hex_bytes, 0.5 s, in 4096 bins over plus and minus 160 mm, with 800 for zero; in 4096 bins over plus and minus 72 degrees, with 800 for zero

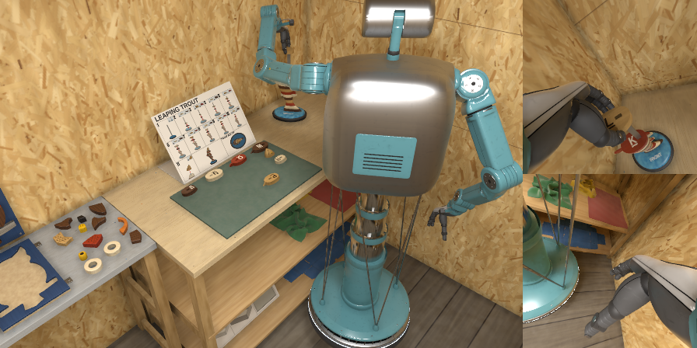R 669 1313 1286, -9 96 -26, -14 25 96, 96, tips 15 -12 123, 21 106 124, 4 106 125. L 78 749 1921, 17 98 -4, -21 0 -98, 45, tips 15 -16 124, 21 -75 125, 4 -77 126. Base. Camera 1950, -3 61 79, 100 5 0

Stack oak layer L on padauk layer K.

8008008008008008000008008008008008008008008008007ED7FD863800800800B00800800800800800800800800800800800800
